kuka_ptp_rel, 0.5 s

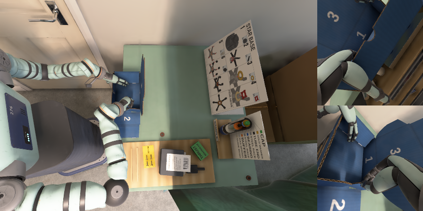R joints 75 37 -75 111 58 -82 76, 479 7 75, 15 -13 -98, 76 65 4, 3, tips 14 29 104, 15 44 105, 4 45 104. L joints 11 20 -12 122 44 -90 23, 450 182 5, 13 6 -99, -88 46 -9, 81, tips 13 11 103, 17 -93 103, 5 -103 103. Torso joints 225. Base. Camera 493 -245 930, 15 24 -96, 94 -33 7

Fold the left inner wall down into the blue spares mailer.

R: PTP_REL {A1 -11.89, A2 15.82, A3 5.67, A4 16.29, A5 -15.19, A6 18.26, A7 -1.72}
R: GRIP(36.0)
R: SET_thumb({thumb_x -1.3, thumb_y -14.7, thumb_z 1.2})
R: SET_index({index_x 1.8, index_y 18.1, index_z -0.3})
R: SET_middle({middle_x 0.0, middle_y 17.6, middle_z 1.3})
L: PTP_REL {A1 -0.16, A2 0.07, A3 -0.03, A4 -0.18, A5 -0.09, A6 0.40, A7 -0.20}
L: GRIP(75.8)
L: SET_index({index_x 1.1, index_y 3.5, index_z 1.6})
L: SET_middle({middle_x -0.7, middle_y 14.0, middle_z 0.8})
SET_torso({t1 1.1})
